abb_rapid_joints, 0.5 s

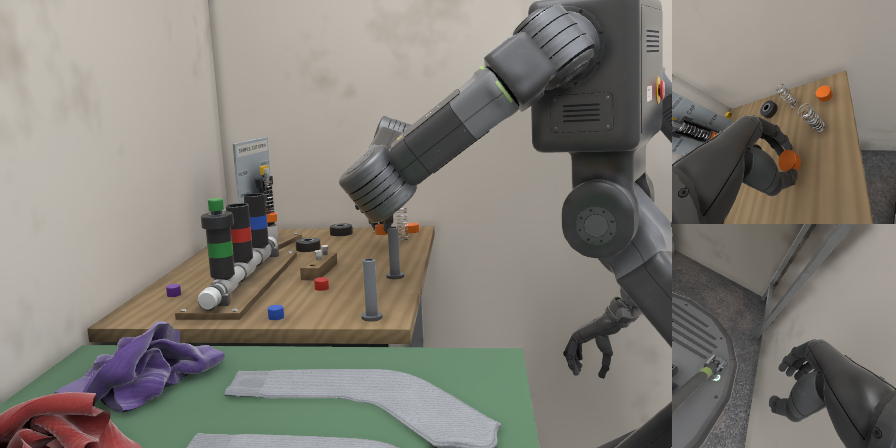R joints -41 14 -6 74 31 7 -17, 59 -281 477, 0 0 -100, 100 0 0, 40, tips 15 20 124, 21 74 126, 4 75 125, -12 75 122, -28 77 109. L joints 52 23 -70 105 34 -70 36, 438 -28 852, 1 0 -100, -79 62 -1, 26, tips 15 -24 124, 24 -65 125, 6 -66 125, -10 -41 62, -21 -39 57. Torso joints 313. Base. Camera -281 1353 1180, 51 -84 -20, -86 -51 -6
T_ROB_R: MoveAbsJ [-40.5,13.6,-6.1,73.6,31.5,6.7,-16.9], vmax, fine, tool0;
T_ROB_R: g_MoveTo 39.6;
T_ROB_R: Set_thumb [15.0,19.8,124.4];
T_ROB_R: Set_index [21.0,74.4,125.6];
T_ROB_R: Set_middle [4.1,74.5,125.3];
T_ROB_R: Set_ring [-12.4,74.9,121.8];
T_ROB_R: Set_little [-27.7,76.9,109.2];
T_ROB_L: MoveAbsJ [51.7,22.5,-69.7,104.9,33.8,-69.9,35.9], vmax, fine, tool0;
T_ROB_L: g_MoveTo 26.5;
T_ROB_L: Set_thumb [14.9,-24.2,124.4];
T_ROB_L: Set_index [24.0,-65.1,125.4];
T_ROB_L: Set_middle [6.5,-66.2,124.9];
T_ROB_L: Set_ring [-9.7,-40.6,62.1];
T_ROB_L: Set_little [-20.8,-39.4,56.5];
Set_torso [312.7];
Set_base [0.0,0.0,0.0];

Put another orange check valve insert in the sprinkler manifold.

T_ROB_R: MoveAbsJ [-40.6,13.7,-6.0,73.9,31.5,6.6,-16.9], vmax, fine, tool0;
T_ROB_R: g_MoveTo 39.7;
T_ROB_R: Set_thumb [15.1,19.5,124.4];
T_ROB_R: Set_index [21.0,74.5,125.6];
T_ROB_R: Set_ring [-12.5,74.7,121.7];
T_ROB_R: Set_little [-27.6,76.8,109.2];
T_ROB_L: MoveAbsJ [57.2,36.6,-61.8,108.6,48.3,-70.6,29.0], vmax, fine, tool0;
T_ROB_L: g_MoveTo 11.7;
T_ROB_L: Set_thumb [16.9,-36.1,121.4];
T_ROB_L: Set_index [22.6,-58.4,123.6];
T_ROB_L: Set_middle [6.5,-61.1,122.9];
T_ROB_L: Set_ring [-9.7,-41.0,57.9];
T_ROB_L: Set_little [-20.8,-39.9,52.3];
Set_base [0.1,-0.1,0.0];
